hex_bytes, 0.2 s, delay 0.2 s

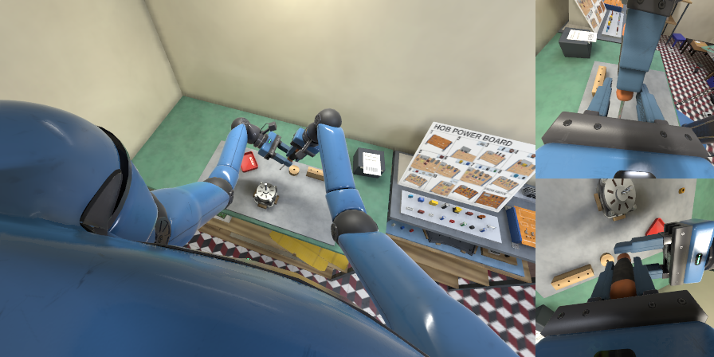R 100 687 493, -34 93 13, -87 -37 34, 30. L 89 716 498, 85 42 -33, -37 0 -93, 42. Base. Head 25 60. Camera 912, 0 87 49, 100 0 0

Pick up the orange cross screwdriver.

800800800800800800BD580280477B800800800770800800800800800
